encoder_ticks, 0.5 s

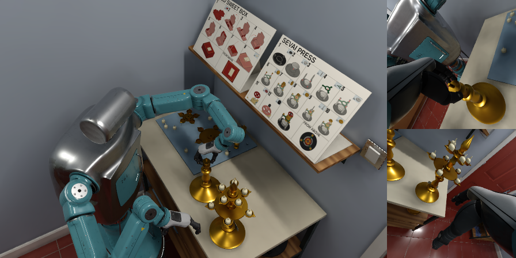R joints 67 45 -30 129 66 -102 35, 462 -194 248, 0 0 -100, 90 43 0, 96, tips 15 -12 123, 21 106 124, 4 106 125. L joints 108 32 -93 82 131 -107 -109, 449 169 220, 1 0 -100, 97 26 1, 28, tips 18 -24 125, 24 -68 126, 6 -67 125. Torso joints 245. Base. Camera 697 -719 1347, -23 67 -71, 95 32 -1
2810,2564,1703,3520,2796,886,2442,96,15,-12,123,21,106,124,4,106,125,3282,2414,994,2984,3540,836,807,28,18,-24,125,24,-68,126,6,-67,125,245,0,0,2048

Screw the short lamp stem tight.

2809,2564,1703,3519,2795,887,2441,96,15,-12,123,21,106,124,4,106,125,3298,2583,984,3136,3547,1124,1207,43,16,-18,125,24,-76,126,6,-75,125,246,0,0,2048
